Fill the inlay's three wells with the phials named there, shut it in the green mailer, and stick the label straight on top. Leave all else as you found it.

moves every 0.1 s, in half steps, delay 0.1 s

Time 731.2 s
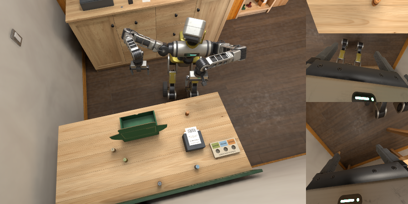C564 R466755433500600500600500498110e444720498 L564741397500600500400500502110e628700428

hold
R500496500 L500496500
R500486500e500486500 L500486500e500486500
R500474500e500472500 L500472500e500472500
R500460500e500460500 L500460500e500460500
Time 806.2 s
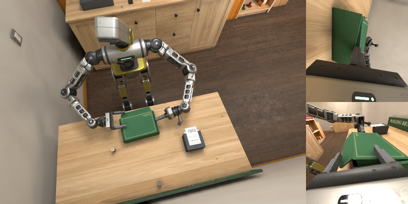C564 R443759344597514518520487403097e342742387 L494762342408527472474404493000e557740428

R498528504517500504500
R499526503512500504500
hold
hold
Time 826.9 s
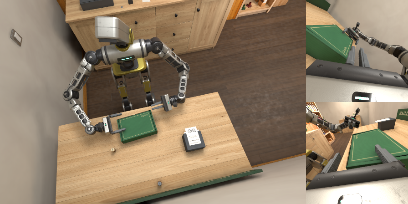C564 R439761340594513531531497405104e348741382 L488750360405497468474449582013e551762448

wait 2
R499500506 L516504492495500489500
R496486512 L536506485489500474500
R495474515 L553506479483500461500
R496468512 L564508477480500452500
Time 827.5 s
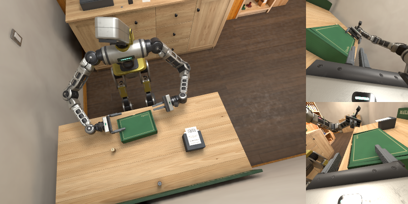C564 R439761341594514531531499405104e346740383 L491751358405504468470455584013e553760447

R497480507 L570510473478500448500
R498492501 L572508472478500448505
L574508471478498448500
L575506470478498445508
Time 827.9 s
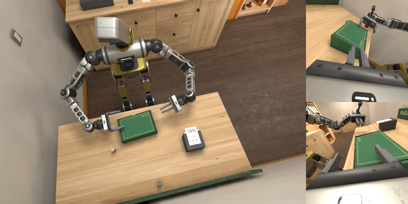C564 R438756343594514531531500405104e344738384 L506753353412532465458482589014e558751442

L575506470478500445500
L575504470479500447504
L575504470479500447500
L577500469479500447505
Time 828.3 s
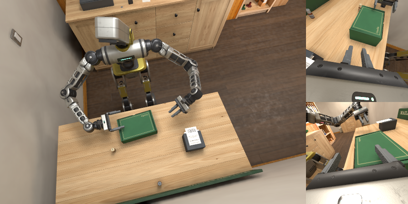C564 R438756343594514531531500405104e344738384 L522754347430558458457513589026e562743439

L578500471481500446500e512466493
L578498471481500446500
L576498467481500446500
L571502466483500449500
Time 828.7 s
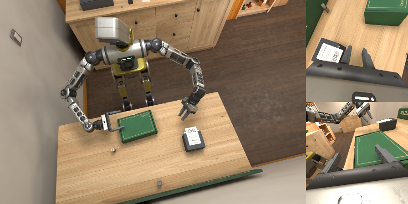C564 R438756343594514531531500405104e344739384 L538754341457574448468541585031e564736437

L555514464488500461500
L537522465492500475500
R500500500 L520516479495500489500
L506506494
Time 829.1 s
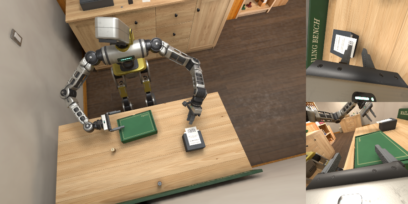C564 R438756343594514531531500405104e344738384 L551756333479578441483556581031e563735435

L500500500
hold
hold
L504516483
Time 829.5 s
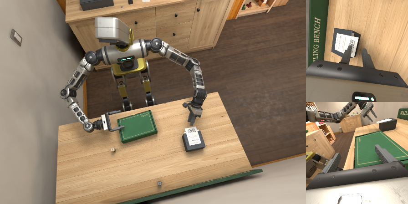C564 R438756343594514531531500405104e344738384 L551757332480578441484557580031e563735434

L507532465501500497500
L506538456
L507528458
L509514464
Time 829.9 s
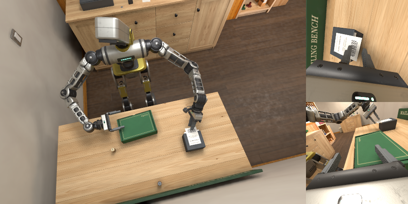C564 R438756343594514531531500405104e344738384 L553763325481578441485557581031e560736429

L506498471
L502480485
L500472496
L499480503
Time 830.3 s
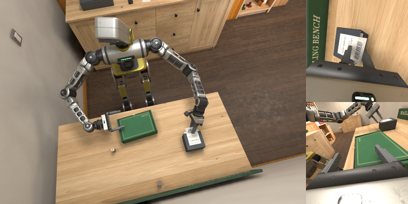C564 R438756343594514531531500405104e344738384 L554761320481578441485557581031e557735423

L501492502500500500469
hold
hold
hold
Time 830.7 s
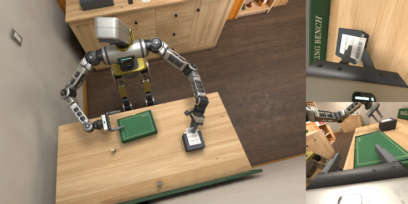C564 R438756343594514531531500405104e344738384 L554760321481578441484557581031e557734423

hold
hold
R501500497503502501500 L500496500
R504494488510504505500 L500472500
